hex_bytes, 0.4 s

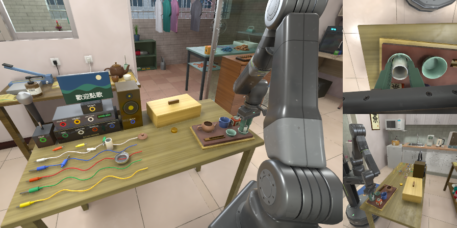R 388 514 681, 0 100 0, -90 0 -43, 29. Base. Camera 574, 1 54 84, 100 -1 0

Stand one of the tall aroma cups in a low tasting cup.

8008008008008008009C1800800800
